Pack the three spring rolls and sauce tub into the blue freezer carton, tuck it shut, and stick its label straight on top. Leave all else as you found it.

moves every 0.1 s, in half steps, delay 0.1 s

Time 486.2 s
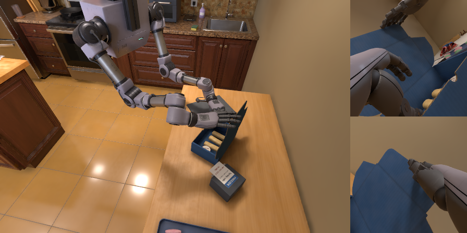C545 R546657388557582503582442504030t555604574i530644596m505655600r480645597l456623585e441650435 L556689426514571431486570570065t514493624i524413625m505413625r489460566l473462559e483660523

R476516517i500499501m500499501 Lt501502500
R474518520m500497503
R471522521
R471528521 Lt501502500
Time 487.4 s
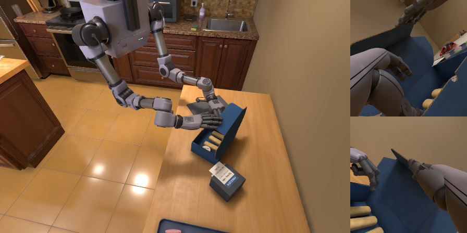C545 R532672398559581502581441505028t555604574i530641600m505653603r480644598l455624584e426659447 L556689426514571431486570570066t515494625i524413625m505413625r489460566l473462559e483660523

R505542496i500500499
R507536496i500502498m500498502r500497503
R503524497m500501499r500498502
Ri500502498m500504496l500501498
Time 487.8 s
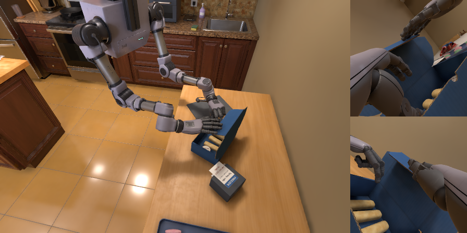C545 R534678397558581503581442505027t555604574i530642598m505649607r480643600l456621587e426659446 L556689426514571431486570570066t515494625i524413625m505413625r489460566l473462559e483660523

Rm500504495r500496504l500501498
Rl500501497 Lt501502499
Rl500502496
R497494503r500496503l499503495 L498490501t500506499i500496500m500496500
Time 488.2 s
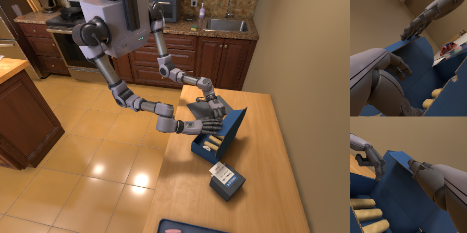C545 R534679397558581503581442505029t555604574i530643597m505653602r480643599l456621587e426659446 L556689426514571431486570570065t515493624i524413625m505413625r489460566l473462559e483660523

R493476506l499503494 L498468501t500511500i501492500m500493500
R487456506r500497502l499504493 L512444505497500497500t500514500i501491500m500491500
R482440501r500497503l499502496 L541428511495500491500t500507500
R481430485500500500500r500497503l500501498 L570428519496500485500t500501500
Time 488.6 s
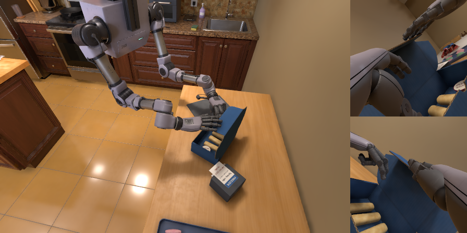C545 R531672398557582503582442504029t555604574i530643597m505653602r480642600l455624584e426660447 L557681427515570430487571569086t515506624i525404626m505405626r489460566l473462559e483660523

R481424462497498497500l500500499 L591436526494500481500t500497501i500499500
R491436434493496490500r500503498l500501499 L598446528494500479500
R507464415486496481500r500504496l500501499 L602450529493500477500
R520488405480494474500r500504496l500501498 L599452528493500477500
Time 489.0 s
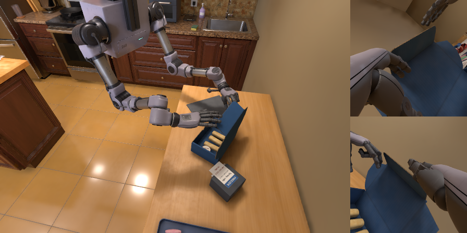C545 R529659388561579501579439508029t555604574i530643597m505653602r480642601l456623585e425659439 L576668432524565428497575566086t515504625i525403625m505403626r489460566l473462559e496656527

R523498400478494473500l500501499 L598452528494500479500
R525498399480496473500 L586458525494500481500
R522498404480496474500 L564468519496500485500
R520500417483496478500 L539480514497500490500
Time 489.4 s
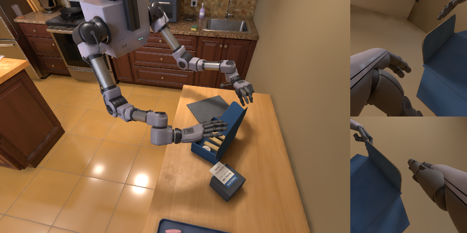C545 R535658368575566493565427521029t555604574i530643597m505653602r480645598l455623584e423652420 L595659438533558425509577563086t515504625i525403625m505403626r489460566l473462559e513648531

R515498435487496483500 L518492505
R510498462490498488500
R503500482
hold
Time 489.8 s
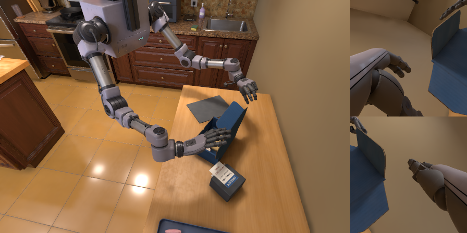C545 R538657356582556489556423529029t555604574i530643597m505653602r480645598l455624584e427643408 L599657439535556425511577562086t515504625i525403625m505403626r489460566l473462559e518644531

hold
hold
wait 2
L499500498
hold
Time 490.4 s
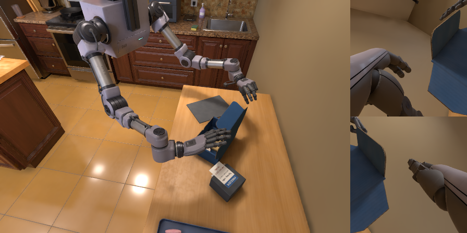C545 R538657356582556489557423529029t555604574i530643597m505653602r480645598l455624584e427643407 L599657439535556425511577562086t515504625i525403625m505403626r489460566l473462559e518644531

L499500498
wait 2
Rt504498501i500498502
Rt519482511i499490510m500494506r501491508l500499502
Rt522454529i498480518m500479516r505452523l505479516
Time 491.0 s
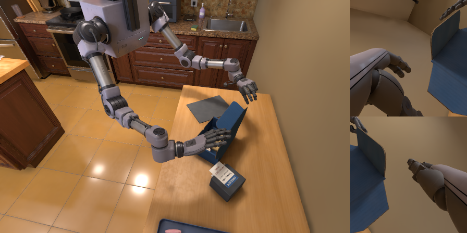C545 R538657356582556489557423529030t558603575i530642598m505653602r480644598l455624584e427643408 L599657438535556425511577562086t515504625i525403625m505403626r489460566l473462559e518644531

Rt500426544i497473521m500470520r508410504l513438517
Rt457411540i497474517m500464515r507412464l517420484
Rt444429521i498484509m500474508r504449447l512441459
Rt457462505i499490504m500485503
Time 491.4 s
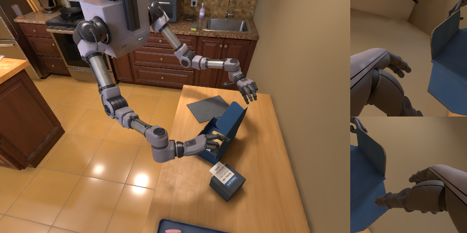C545 R538657356582556489557423529082t549517625i527612622m505615624r489544589l472546588e427643408 L599657438535556425511577562086t515504625i525403625m505403626r489460566l473462559e518644531

Rt482481497
Rt490492498r500500497l500500495
R509502502t494503500i500499500m500496500 L501502489
R526506505t496504501i500498500m500495500 L503506474
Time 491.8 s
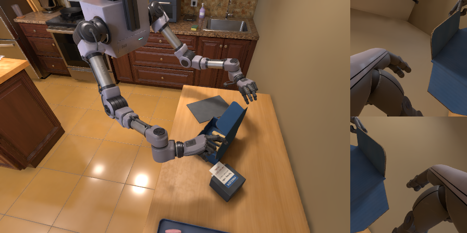C545 R538657356582556489557423529096t517489624i525601626m505606626r489540567l473537560e427643408 L599657438535556425511577562086t515504625i525403625m505403626r489460566l473462559e518644531

R541506507t499504501 L505508459
R546508510t500503500i500501499m500495500 L505508453
R541508513t500503500i500503498m500495500 L498506457
R533506520i500504498 L488504466
